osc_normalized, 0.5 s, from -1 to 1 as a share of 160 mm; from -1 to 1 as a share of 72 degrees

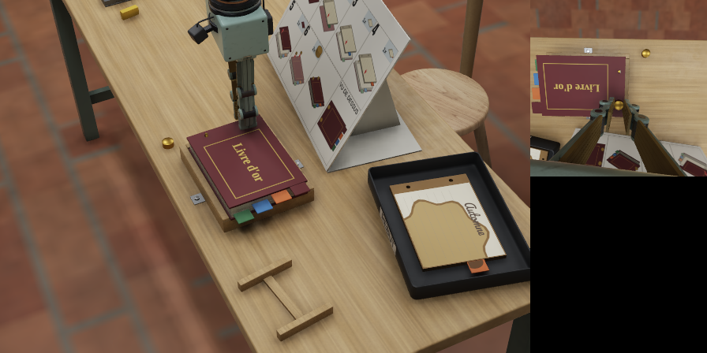R 793 -464 87, 0 0 -100, -12 -99 0, 21. Camera 1245 753 1130, -27 -68 -68, -91 41 -5

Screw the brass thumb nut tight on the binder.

[0.000, 0.000, 0.000, 0.000, 0.000, -0.135, 0.64]
